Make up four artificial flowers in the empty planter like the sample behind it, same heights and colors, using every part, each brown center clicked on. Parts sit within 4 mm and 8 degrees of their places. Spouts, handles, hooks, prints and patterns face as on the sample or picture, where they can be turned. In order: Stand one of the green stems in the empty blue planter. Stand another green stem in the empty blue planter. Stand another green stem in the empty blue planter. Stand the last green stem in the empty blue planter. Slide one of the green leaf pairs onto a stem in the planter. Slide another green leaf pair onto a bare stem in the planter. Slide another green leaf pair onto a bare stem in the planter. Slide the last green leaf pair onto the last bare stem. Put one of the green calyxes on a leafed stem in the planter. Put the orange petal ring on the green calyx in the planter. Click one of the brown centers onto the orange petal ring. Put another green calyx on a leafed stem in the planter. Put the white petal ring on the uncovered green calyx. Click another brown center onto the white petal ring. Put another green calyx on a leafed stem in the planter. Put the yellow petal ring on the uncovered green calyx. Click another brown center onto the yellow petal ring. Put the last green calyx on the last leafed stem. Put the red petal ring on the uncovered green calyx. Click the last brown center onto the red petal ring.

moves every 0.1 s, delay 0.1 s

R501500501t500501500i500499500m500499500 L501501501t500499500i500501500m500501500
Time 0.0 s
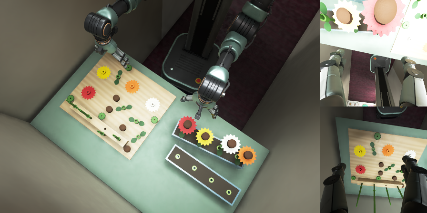C575 R445733370500600500590500457126t500425646i512574647m488574647e479702437 L540733313500600500410500543126t500575645i512426647m488426647e578694380

R500502501t500509500i500491500m500491500 L504507503498499501500t500491500i500509500m500509500
R498504501499501500500t500512500i500488500m500488500 L509516505496499503500t500488500i500512500m500512500
R497506501498502500500t500511499i500489499m500489499 L517528511493498504500t500489500i500511500m500511500
R498506501498502500500t500508499i500490499m500490499 L525537516490497506500t500492500i500511500m500511500
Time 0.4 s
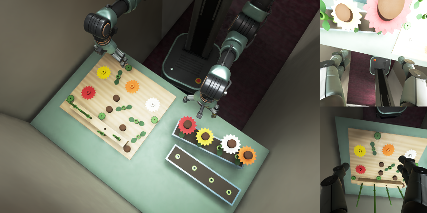C575 R445734370500600499590500456110t500435646i512563647m488563647e479702437 L542737314498600496409499543111t500565646i512436647m488436647e579697383

R498505501498502500500t500506500i500489500m500489500 L531541522489496506500t500494500i500511500m500511500
R498505501t500506500i500488500m500488500 L534538527489497506500t500494500i500511500m500511500
R496507500498502500500t500506500i500488500m500488500 L535533531489498505500t500494500i500511500m500511500
R494510500497503500500t500507500i500488500m500488500 L536529535489498504500t500493500i500511500m500511500
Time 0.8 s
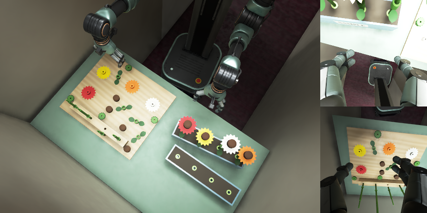C575 R443736370500600497589498454088t500444646i512550647m488550647e478702439 L554753323490598481408498538090t500557646i512449647m488449647e592711401

R493512500496504500500t500508500i500488500m500488500 L536523538490498503500t500492500i500511500m500511500
R493512501496504500500t500509500i500488500m500488500 L536519542492499502500t500492500i500511500m500511500
R494512501496503500500t500509500i500488500m500488500 L534515543493500502500t500491500i500512500m500512500
R494512500496503500500t500509500i500488500m500488500 L533513545494501501500t500491500i500511500m500511500
